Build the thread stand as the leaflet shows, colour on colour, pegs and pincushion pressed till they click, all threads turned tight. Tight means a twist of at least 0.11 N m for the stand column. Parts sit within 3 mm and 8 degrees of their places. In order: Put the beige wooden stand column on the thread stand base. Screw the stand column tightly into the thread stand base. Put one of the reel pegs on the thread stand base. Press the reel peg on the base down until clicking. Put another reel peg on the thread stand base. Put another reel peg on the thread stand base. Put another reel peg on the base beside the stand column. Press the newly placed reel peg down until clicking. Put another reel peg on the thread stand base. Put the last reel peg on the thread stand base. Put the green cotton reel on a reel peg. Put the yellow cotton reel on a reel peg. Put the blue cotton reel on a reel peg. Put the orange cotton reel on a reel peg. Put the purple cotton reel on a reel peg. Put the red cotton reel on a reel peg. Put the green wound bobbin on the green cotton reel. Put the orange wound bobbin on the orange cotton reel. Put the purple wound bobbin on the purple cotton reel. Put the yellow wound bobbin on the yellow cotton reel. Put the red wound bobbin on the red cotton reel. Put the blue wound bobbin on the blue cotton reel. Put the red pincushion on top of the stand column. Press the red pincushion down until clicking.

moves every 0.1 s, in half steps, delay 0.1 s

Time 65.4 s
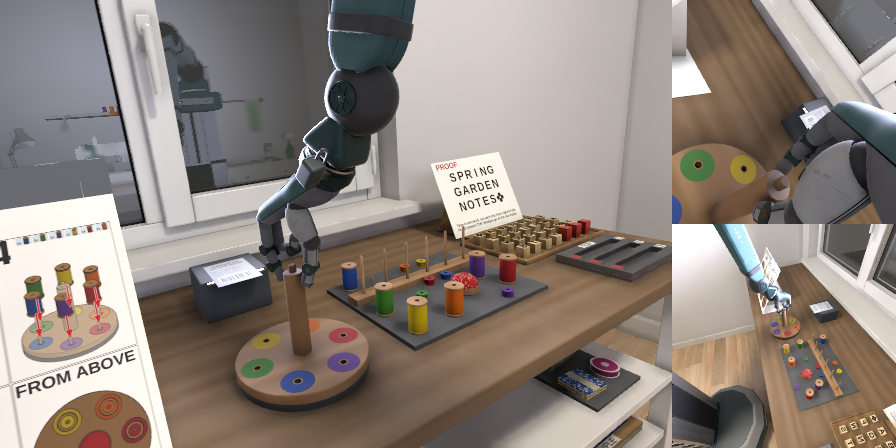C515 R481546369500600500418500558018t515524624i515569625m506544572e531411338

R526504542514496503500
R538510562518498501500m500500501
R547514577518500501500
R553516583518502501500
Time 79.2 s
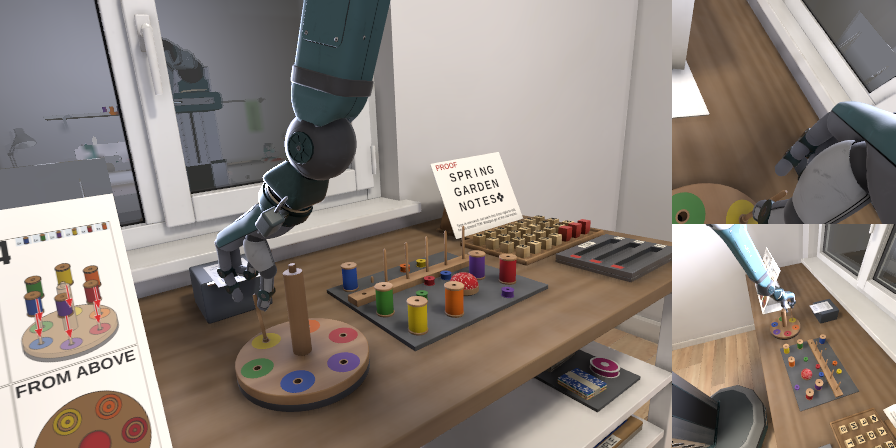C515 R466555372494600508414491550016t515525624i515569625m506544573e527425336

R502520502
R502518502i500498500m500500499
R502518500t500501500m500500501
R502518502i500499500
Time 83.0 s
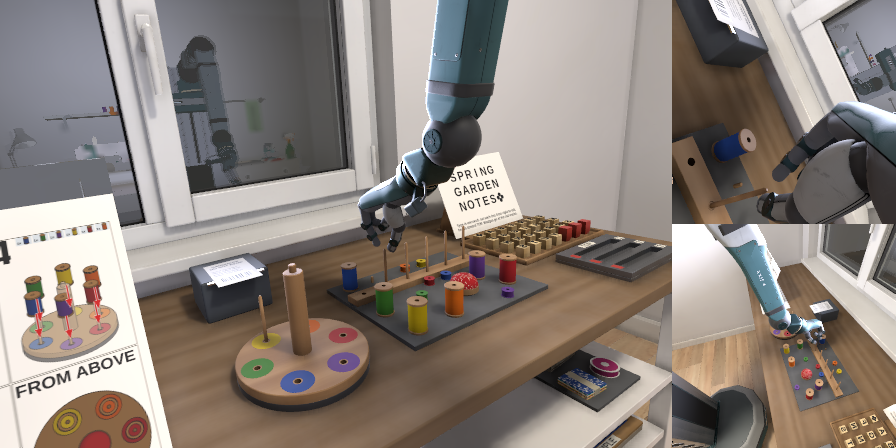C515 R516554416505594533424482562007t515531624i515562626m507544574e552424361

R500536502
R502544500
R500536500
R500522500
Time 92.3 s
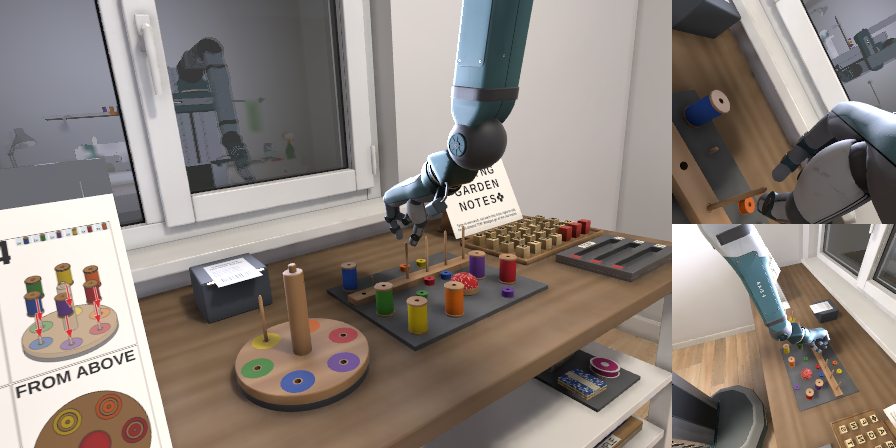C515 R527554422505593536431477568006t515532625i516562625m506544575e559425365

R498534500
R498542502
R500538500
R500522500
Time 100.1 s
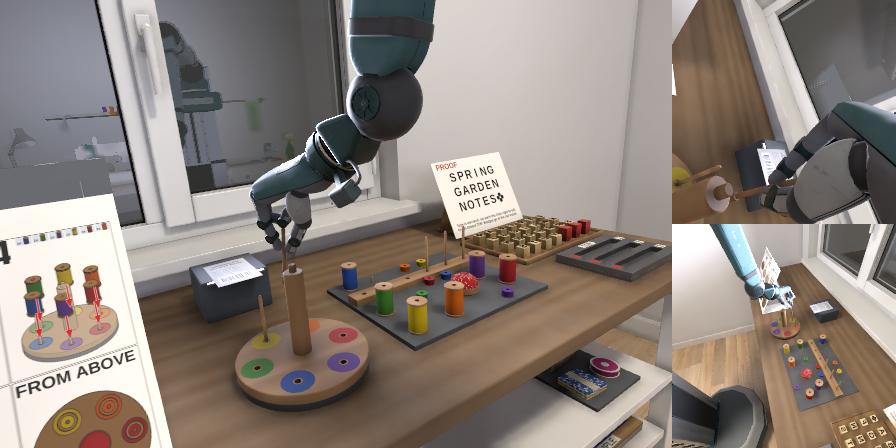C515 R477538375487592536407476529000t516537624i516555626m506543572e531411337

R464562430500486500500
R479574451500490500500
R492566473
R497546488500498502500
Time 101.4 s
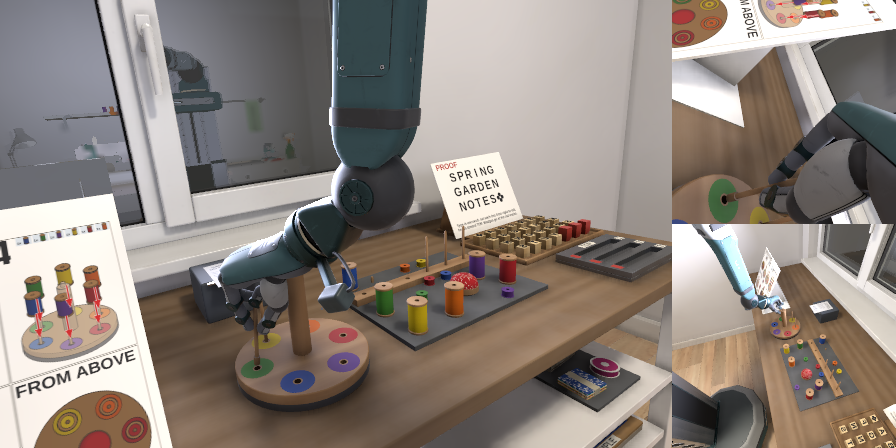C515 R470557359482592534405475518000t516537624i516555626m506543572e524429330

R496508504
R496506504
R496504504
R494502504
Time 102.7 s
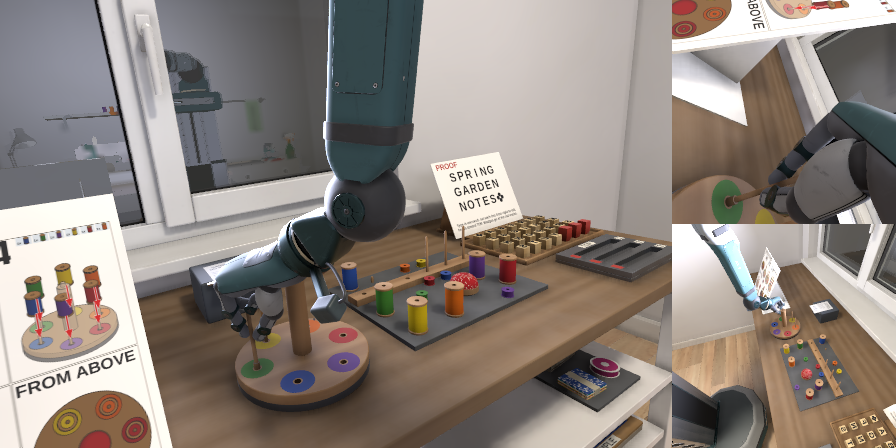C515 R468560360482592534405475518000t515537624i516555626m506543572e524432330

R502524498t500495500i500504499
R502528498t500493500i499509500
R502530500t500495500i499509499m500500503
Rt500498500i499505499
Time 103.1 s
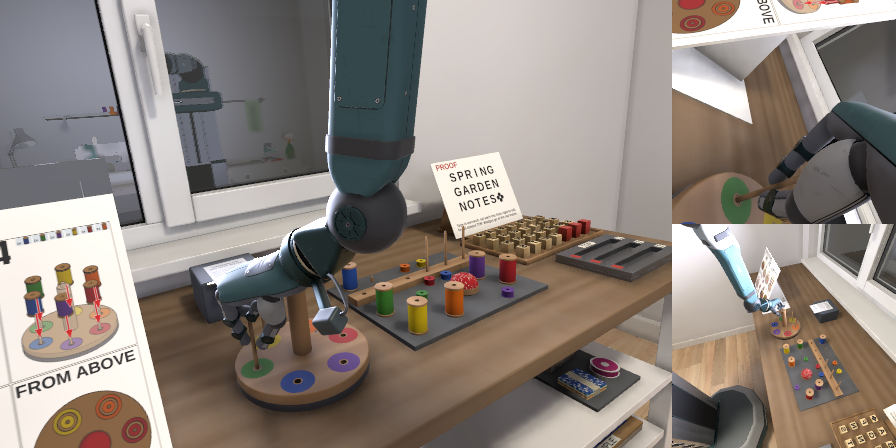C515 R467563360482592535405474518004t515532624i516558626m506544569e524435330

R504524498m500500505
Rt500501500m499500506
hold
Rm499500507
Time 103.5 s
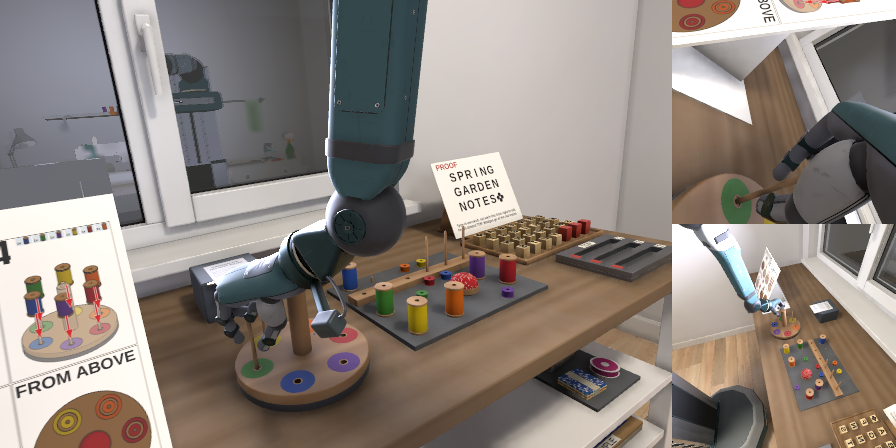C515 R467563360481592535405474518009t515530624i515563625m506545569e524436330

R506522498m500498508
R506512498t500501500i500499500m500498505
R504498498m500499503
R502482500t500501500m500499501
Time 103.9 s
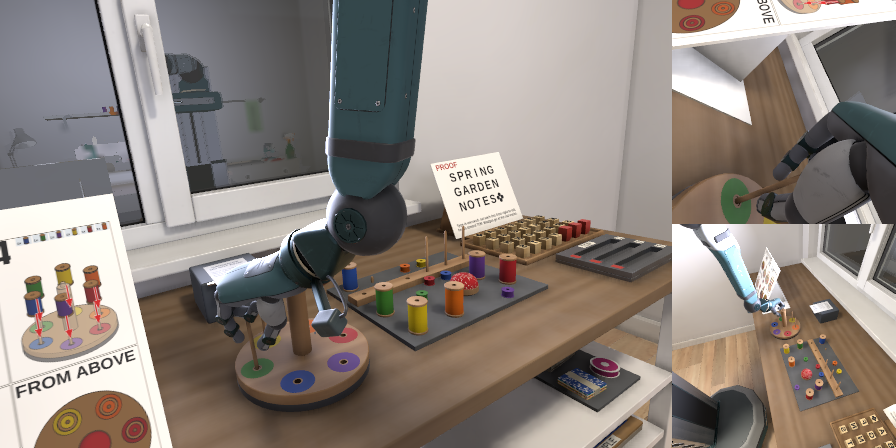C515 R468563360481592535405474518008t515531624i515563625m506544572e524435330

R500460502t500499500m500500502
R502428500
R500406500
R502394502
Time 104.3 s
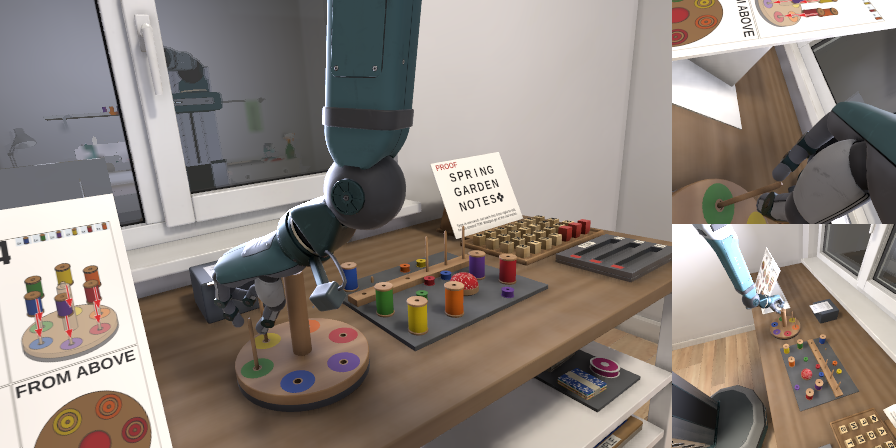C515 R468554360482592534405475518007t515531624i515562625m506544574e524426330

R507394508500502498500t500501500
R528412530500508498500
R551438551498514500500
R568468568498518500500
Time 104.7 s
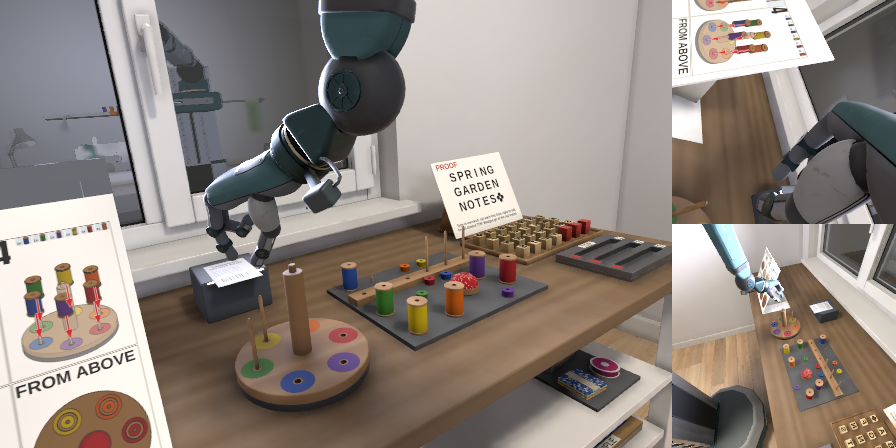C515 R470534362483592535405475520007t515531624i515562625m506544574e528406330

R575490577500520498500
R579500579500522498500
R581502581500522500500
R581500581500524500500
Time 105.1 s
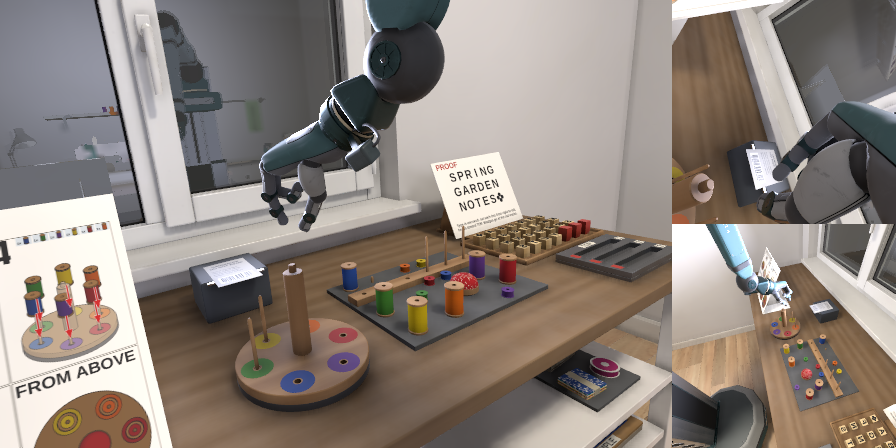C515 R485529377488593536409476534006t515532624i515562625m506544574e536401338

R579500581500522500500
R579500583500522498500
R581500583500522498500
R583500581500524500500
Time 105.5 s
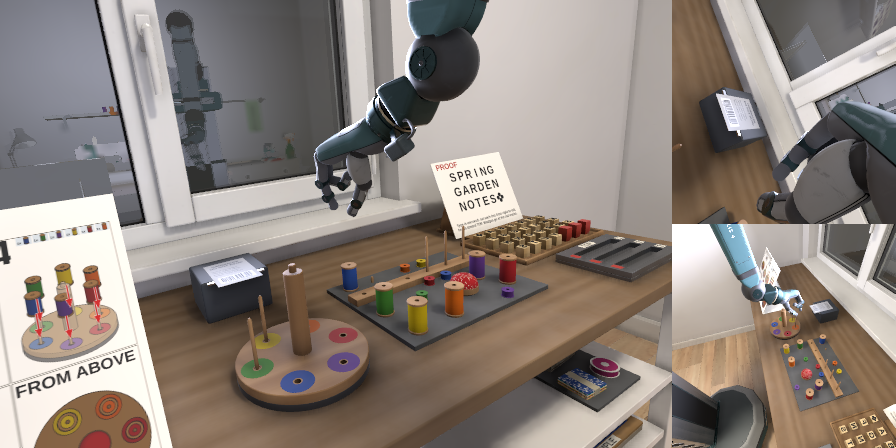C515 R501530393495593537416476548006t515532624i515562625m506544574e544401348

R583500581500524500500
R581500581500522498500
R581500581500522498500
R581502581500522500500
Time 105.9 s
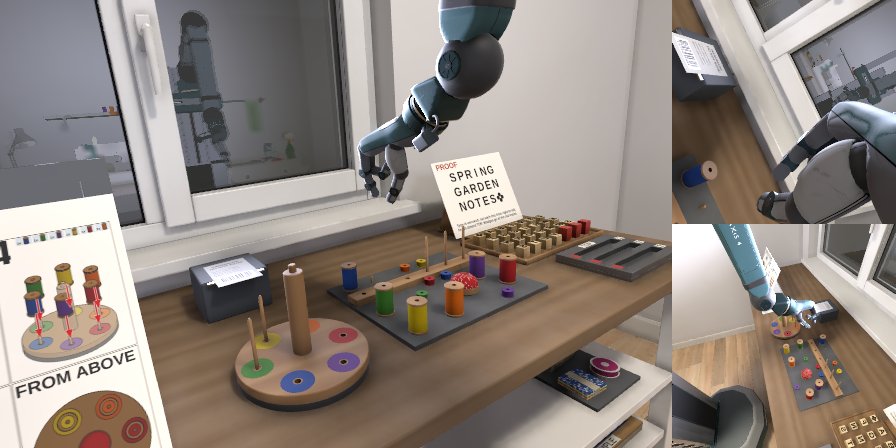C515 R518530410501593537425476562006t515532624i515562625m506544574e555401356

R579510577500520500500
R566536564500516500500
R551566549500512500500
R528588528
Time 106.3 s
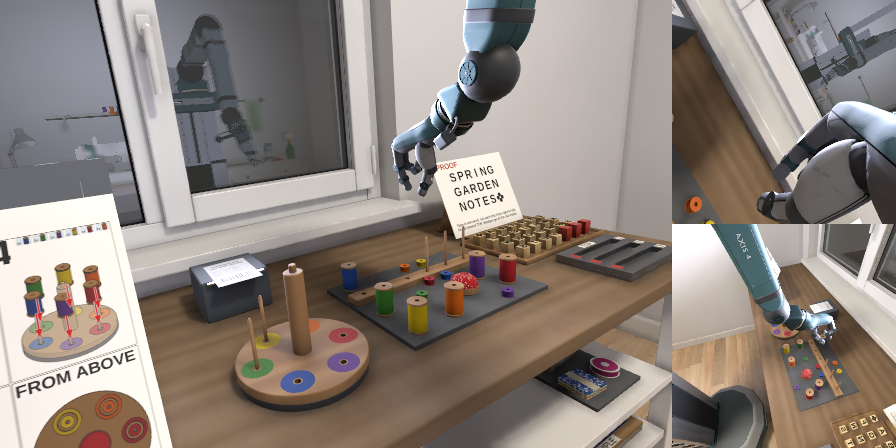C515 R533533425506593536434477572006t515532624i515562625m506544574e564406363

R511592511500502500500
R504574500
R502552498
R500526498
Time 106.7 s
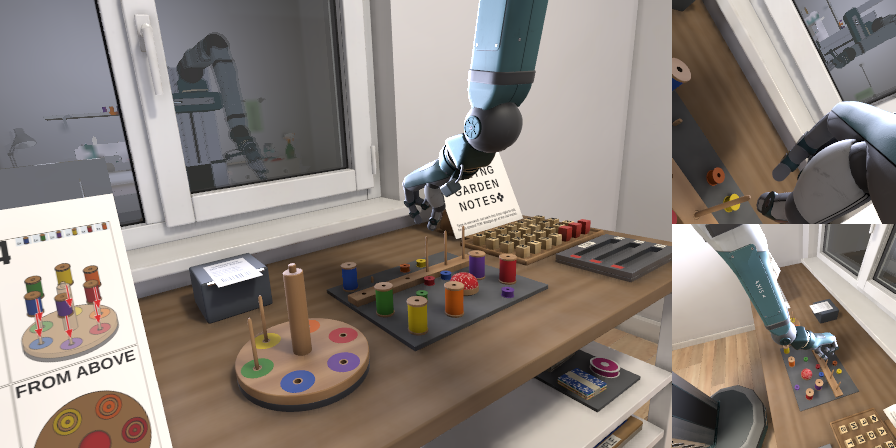C515 R537550429508593535437477574006t515532624i515562625m506544574e565422367

hold
hold
hold
R500518500
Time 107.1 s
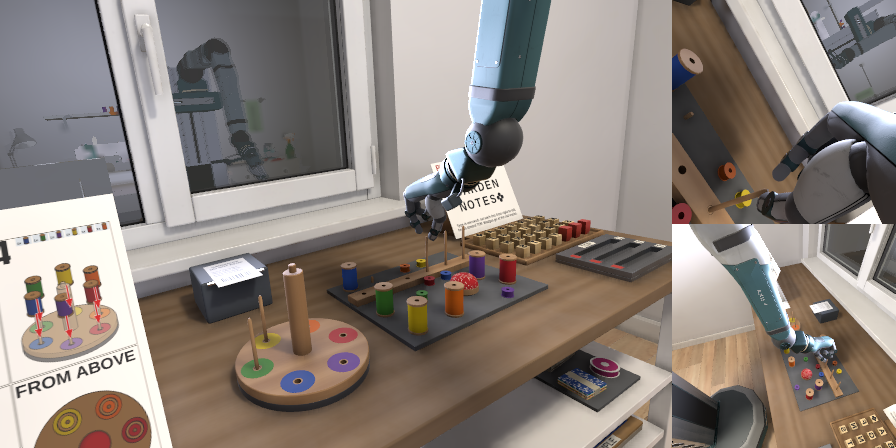C515 R537554429508593536437477574006t515532624i515562625m506544574e565426368

R500536502
R500542500
R500536500
R500522498
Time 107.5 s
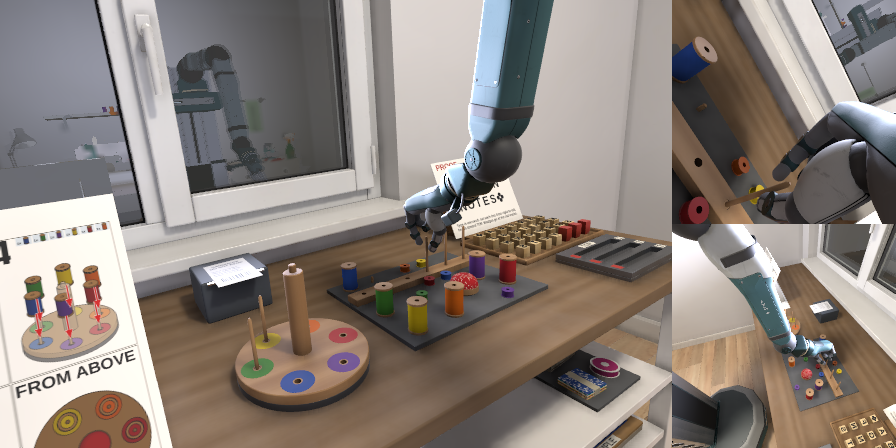C515 R537561429508593536437477574006t515532624i515562625m506544574e565432368

hold
R500500500
hold
Rt500505500i500496500
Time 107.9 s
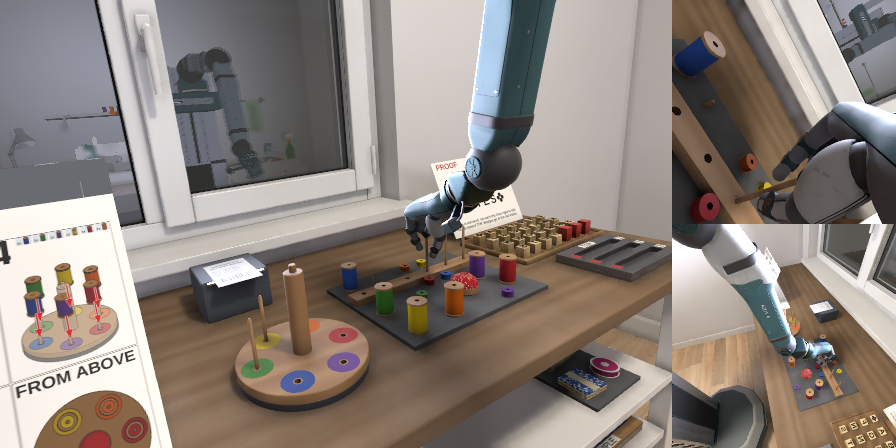C515 R537562429508593536437477574006t515532624i515562625m506544574e565434368

R500500500
Rt500505500i501496500
Rt500501500i500499500
Rt500501500i500499500m500500499
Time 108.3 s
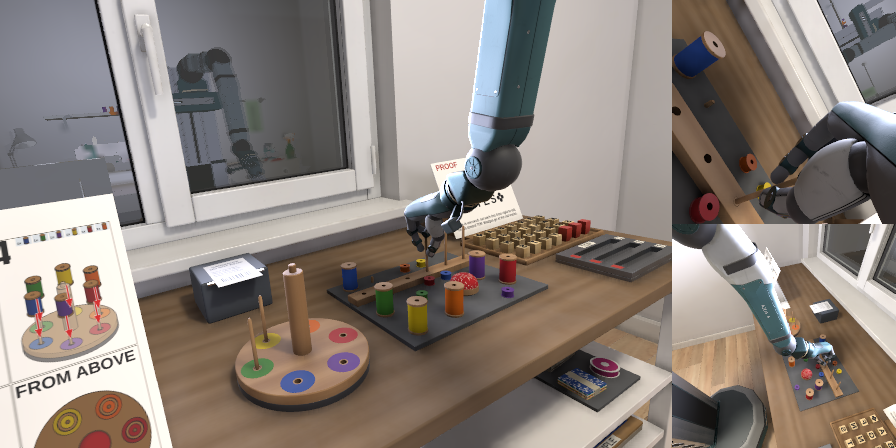C515 R537562429507593536437477574000t515537624i516558625m506544574e565434368

Rt500501500i500498500m500499500
Ri500499500m500500499
Ri500498500m500500501
Rt500502500m500500499
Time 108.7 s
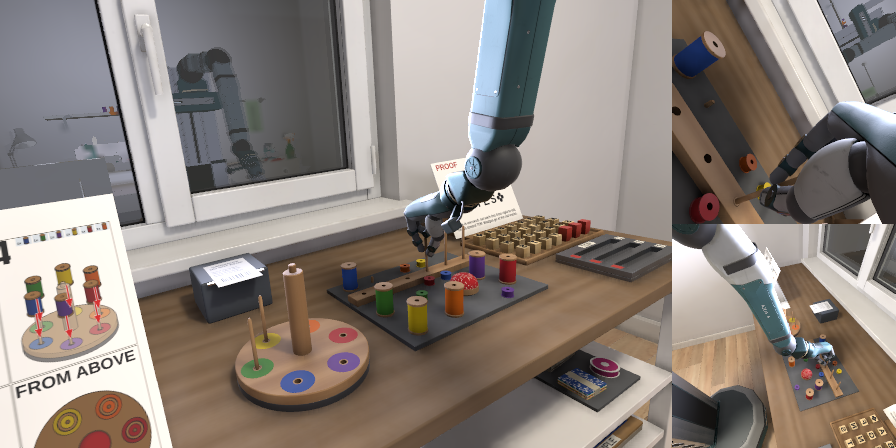C515 R537562429507593536437477574000t515537624i516557625m506544574e565434368

Rt499500500i499500500m500500501
Rt500502499i500499499m500500499
Ri500498499
hold
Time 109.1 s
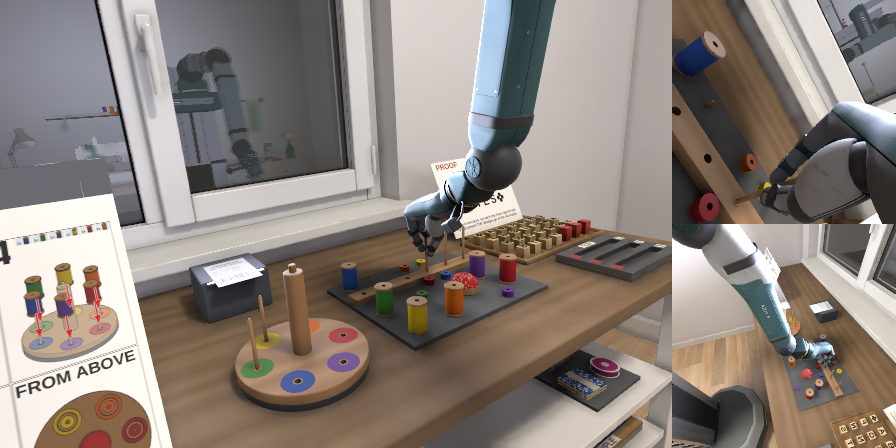C515 R537562429507593536437477574000t515538624i516556625m506544574e565434368

Ri500499500m500500499
hold
Rm500500499
hold
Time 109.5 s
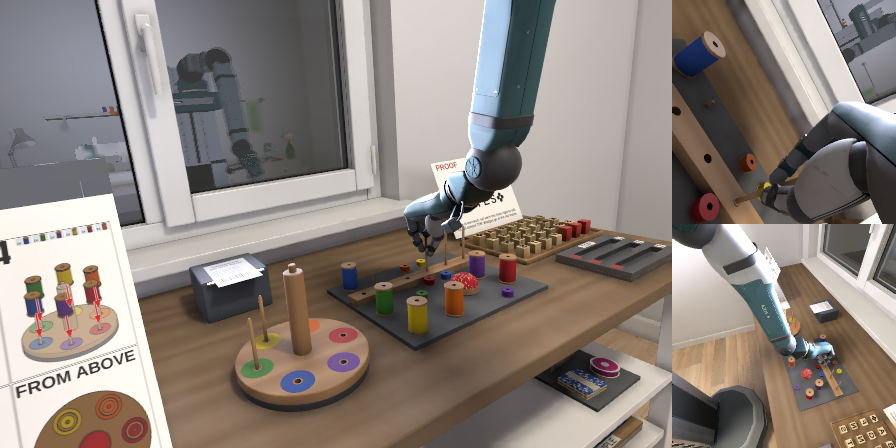C515 R537562429507593536437477574000t515538624i516556625m506544573e565434368

hold
R500496498
R500492494
R500482494
R500476498
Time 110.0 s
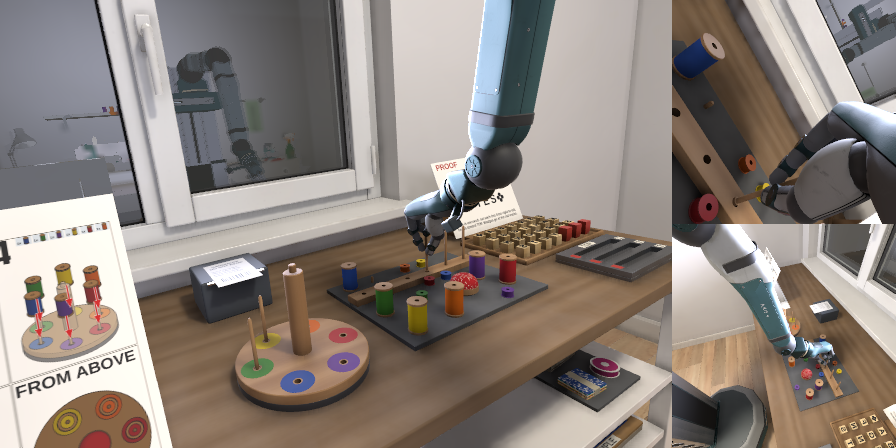C515 R537562428507593536437477574000t515538624i516556625m506544572e565434368

R500468500
R500466498t500501500
R493476478498498500500
R483488455498494502500
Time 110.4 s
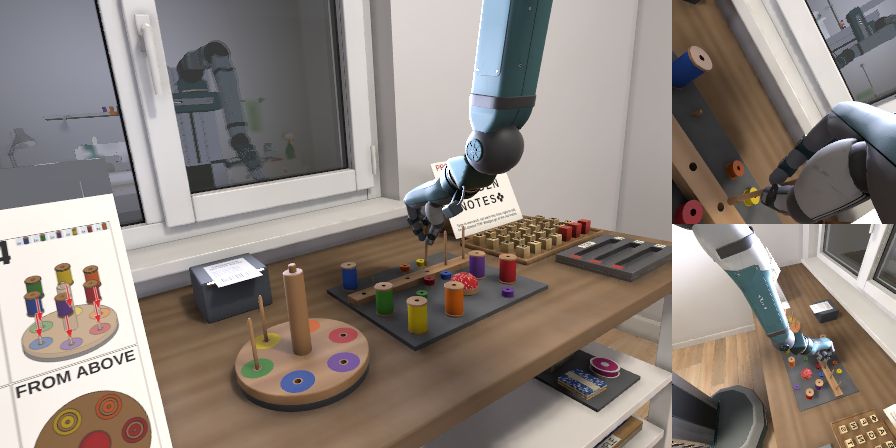C515 R537555428507593536437477574000t515538624i516556625m506544572e564427368

R470496432498492502500
R463500416496488502500
R458500407496486502500
R454502405496484502500
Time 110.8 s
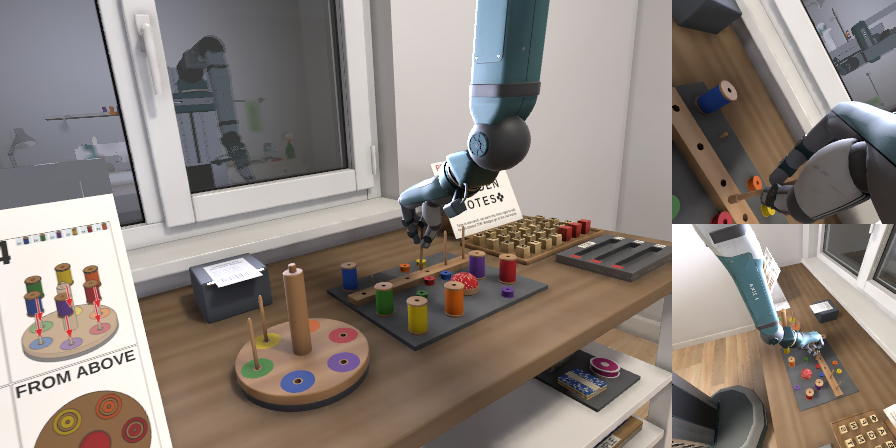C515 R532554415504594534433477570000t515538624i516556625m506544572e559423365

R452504405496482500500
R449502409496482500500
R445502409496482502500
R441502410496480502500
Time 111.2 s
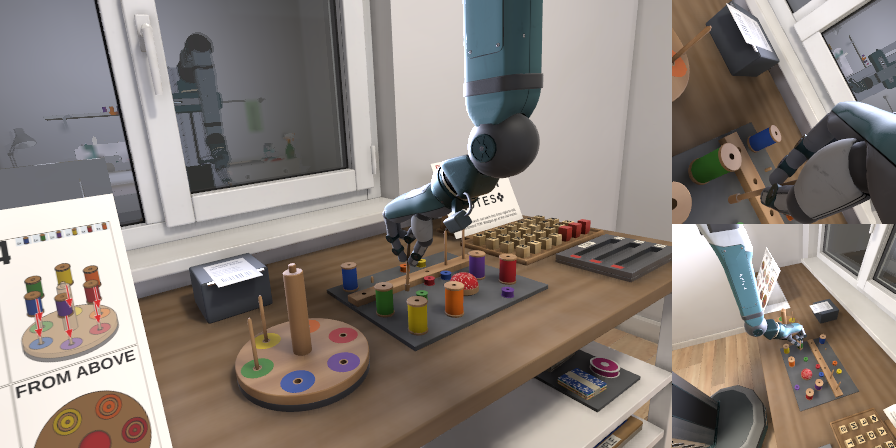C515 R522554395500595532424479562000t515538624i516556625m506544572e550421358

R439502410496478500500
R437502414496478500500
R433502416496478502500
R431502418496478502500
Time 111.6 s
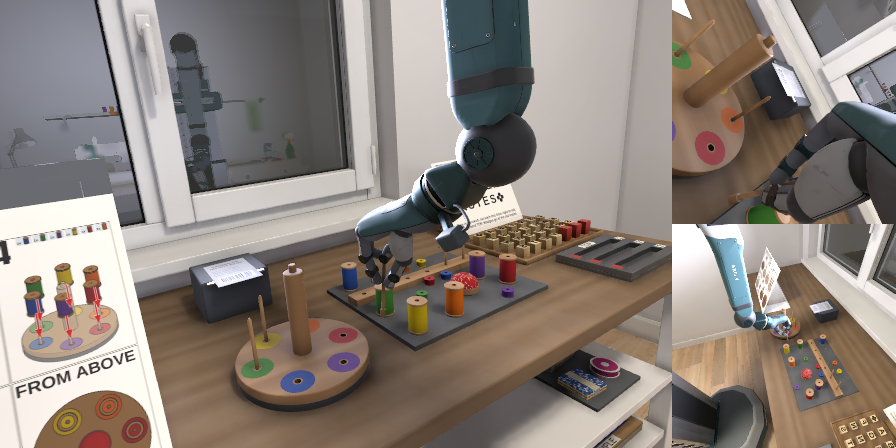C515 R510555377495595530416480551000t515538624i516556625m506544572e539421349

R427502419496478502500
R424502427496478500500
R422504437496480500500
R423504449498484502500
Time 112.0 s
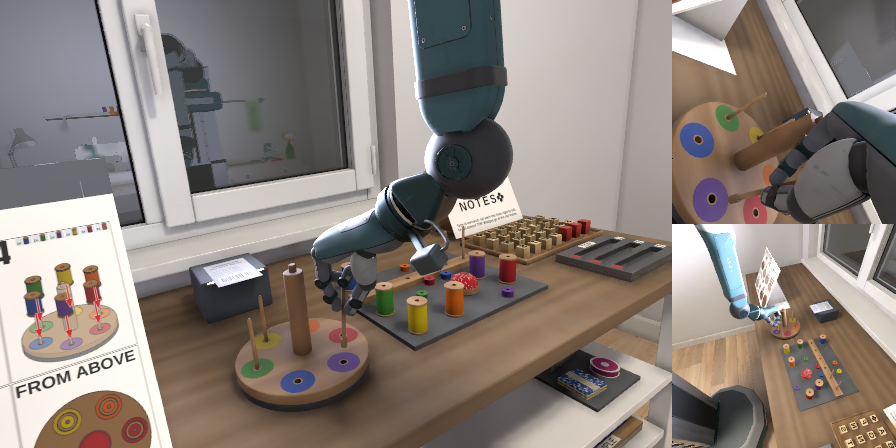C515 R495555361491596526409481537000t515538624i516556625m506544572e530421338

R438504464498488502500
R457502479498492500500
R479502491
R492500496
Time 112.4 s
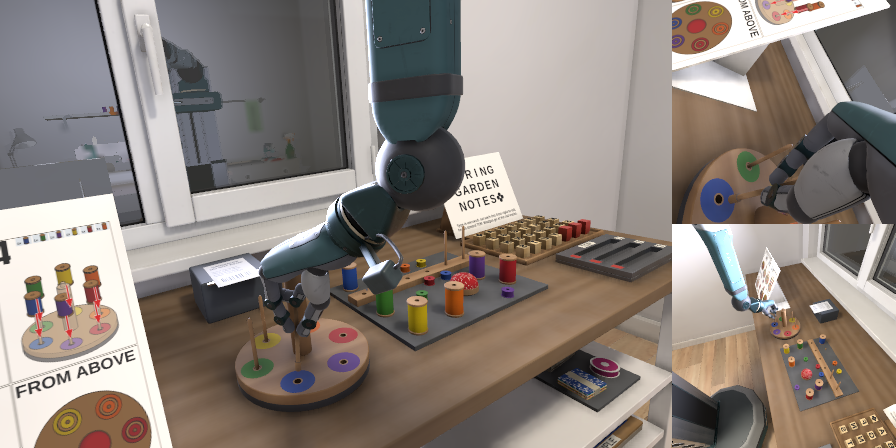C515 R482556353488596524406481529000t515538624i516556625m506544572e525422331

hold
hold
hold
R506504496
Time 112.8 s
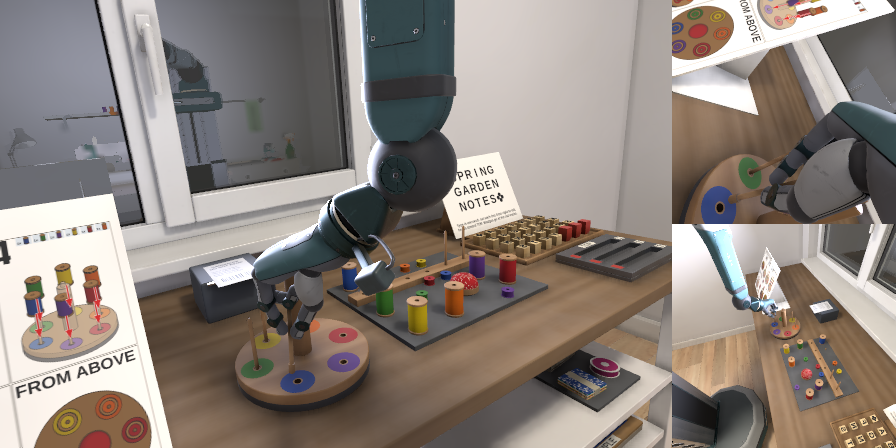C515 R481556353488596524406481529000t515538624i516556625m506544572e525422330

R512508493
R510510495
R504508498
R500508502
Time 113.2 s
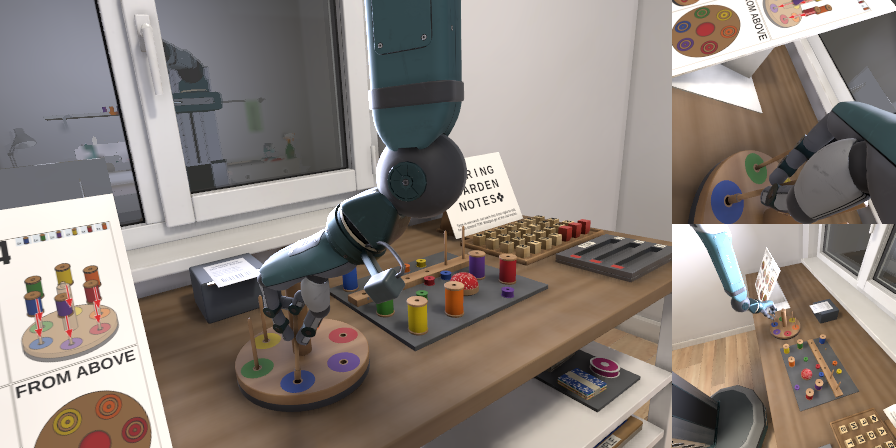C515 R483558352488596524406481529000t515538624i516556625m506544572e525423330

R498508502
R498506500
R496504496
R496502492500498500500t500501500
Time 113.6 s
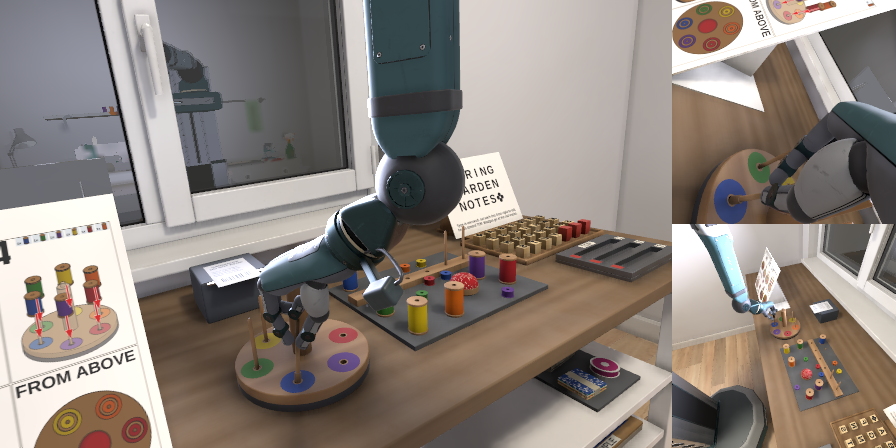C515 R482559352488596524406481529000t515539624i516555625m506544572e524425331

R496502492
R498502496t500503501i500497501m500500502
R498502498t500504500
Rt500502500i501496500
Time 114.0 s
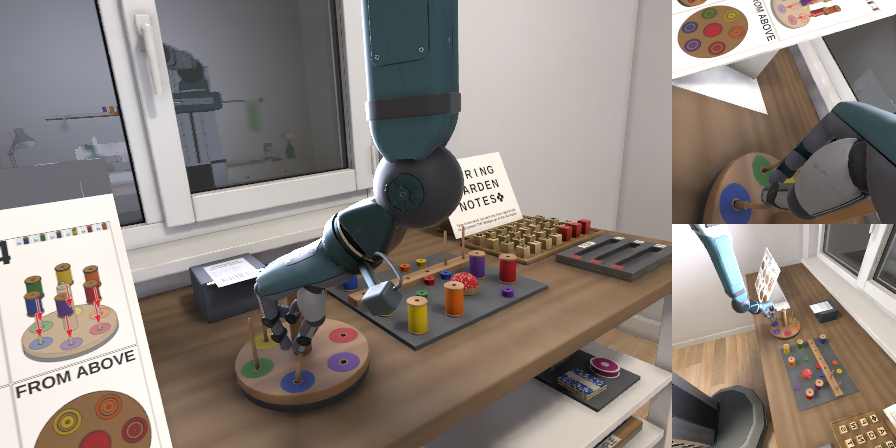C515 R482560350488596524406481528000t515540625i516555626m506544573e524426330

R500500500t500503499i501496499m500500499
hold
hold
Ri500497499m500500499
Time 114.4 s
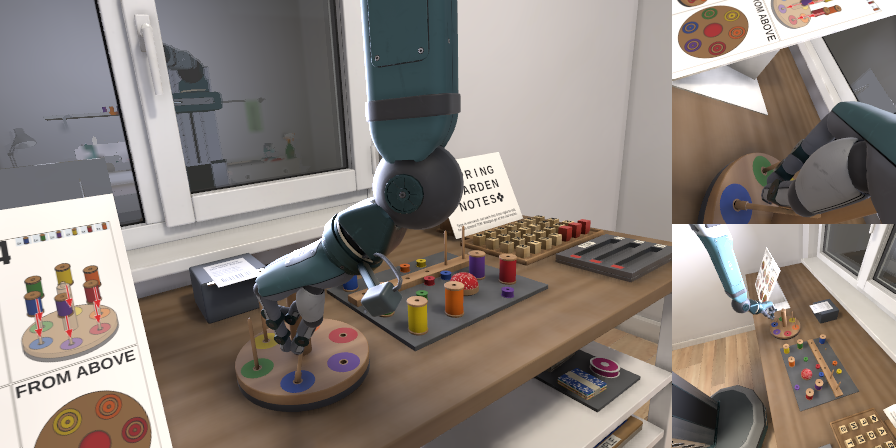C515 R482560350488596523406481528000t515541625i517553626m506544573e524426330

hold
hold
hold
hold
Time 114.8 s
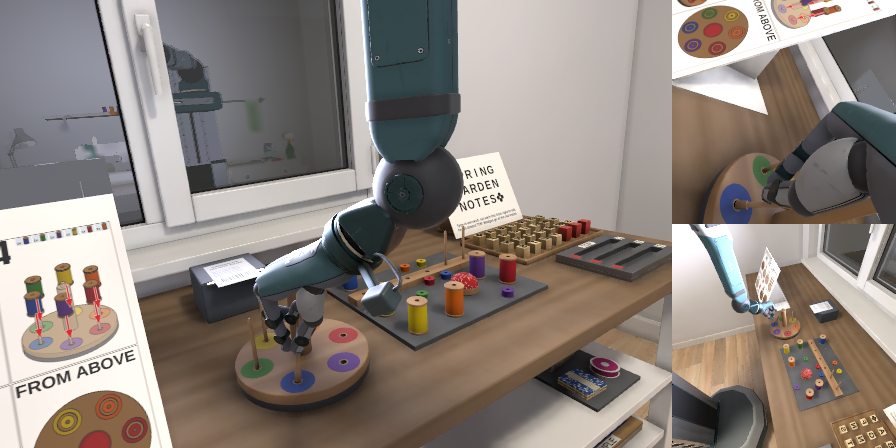C515 R482560350488596523406481528000t515541625i516553626m506544572e524426330

hold
hold
hold
hold
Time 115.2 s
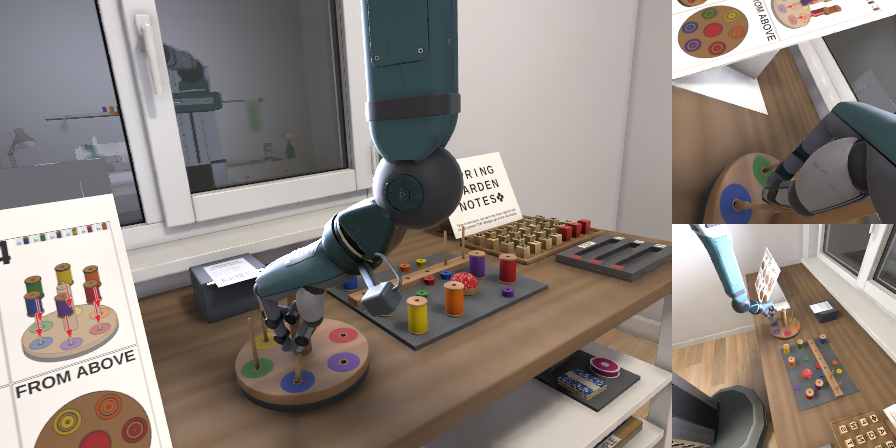C515 R482560350488596523406481528000t515541625i516553626m506544572e524426330

Rt500499500i500501500
Rt500493500i499506500m500500501
Rt500491500i499511501m500500502
Rt500492500i499508500
hold
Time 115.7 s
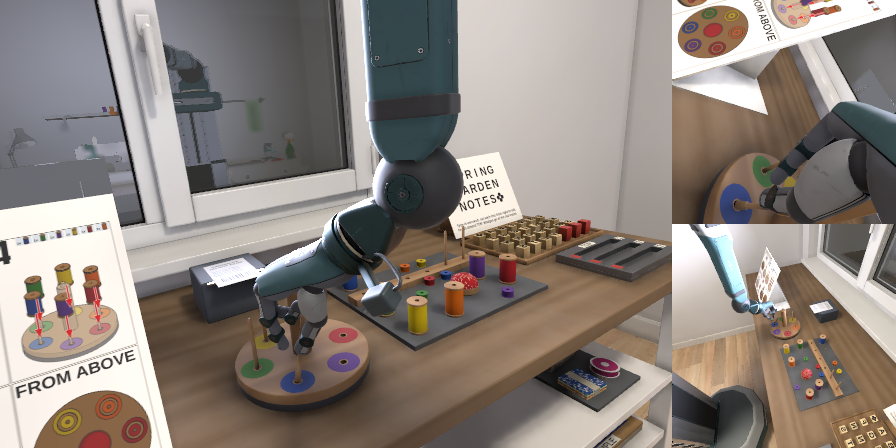C515 R482560350488596523406481528003t515535625i516560626m506544574e524426330

Ri500501499
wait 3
R502500504
R503500514500500496500
R505500522499502490500
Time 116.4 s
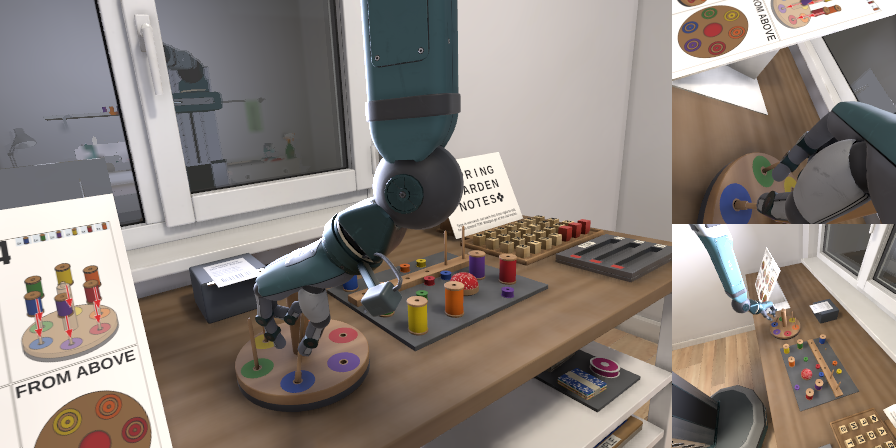C515 R482560351488596524406481528006t515532625i516562625m506544574e524426330

R504500528499502488500
R504500528499502490500
R504500528499502490500
R505498524498500492500
